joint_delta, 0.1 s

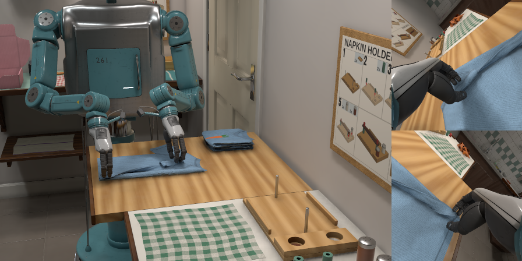R joints 42 7 -52 83 7 -74 45, 539 -20 29, 0 0 -100, 99 12 0, 30, tips 16 24 124, 21 70 125, 4 69 125. L joints 11 12 -24 114 -17 -86 47, 459 202 32, 7 3 -100, -92 -39 -7, 29, tips 15 -25 124, 21 -69 125, 4 -69 125. Torso joints 346. Base. Camera 2045 106 684, -94 10 -33, 11 99 -1

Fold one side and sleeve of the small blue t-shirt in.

R495503499510498495502499t500501500i500499500m500499500 L496499498504496499502499t500500500i500500500m500500500 B500500500
